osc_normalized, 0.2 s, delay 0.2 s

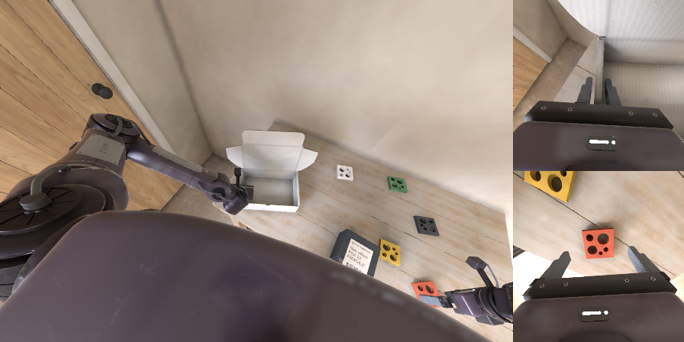R 252 -544 846, 1 0 -100, 43 -90 1, 110. L 405 198 814, 61 22 -76, 26 -96 -7, 23. Base. Camera 116 21 1499, 48 17 -86, 34 -94 0

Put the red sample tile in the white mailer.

[0.003, 0.001, -0.082, -0.009, 0.002, -0.014, -0.27, 0.000, 0.000, 0.000, 0.000, 0.000, 0.000, 0.42, 0.000, 0.000, 0.000]
